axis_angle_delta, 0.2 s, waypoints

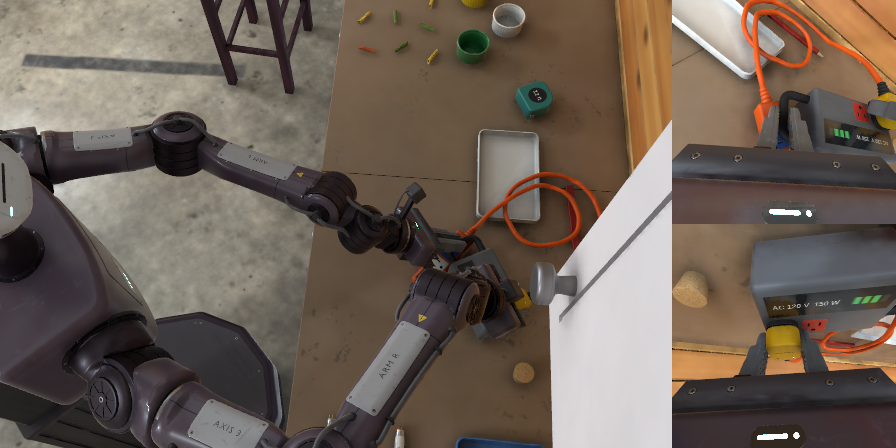R 625 -447 985, 56 -17 -81, 29 96 0, 35. L 635 -293 957, 71 -42 -57, -27 -91 33, 12. Camera 217 -558 2073, 22 35 -91, 78 -62 -5

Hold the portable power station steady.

right position: -0.1 0.1 -0.4; rotation: 0.30 0.92 0.25 1.9; gripper: 0.0
left position: 0.0 0.1 0.0; rotation: 0.07 -0.43 -0.90 0.6; gripper: 0.1
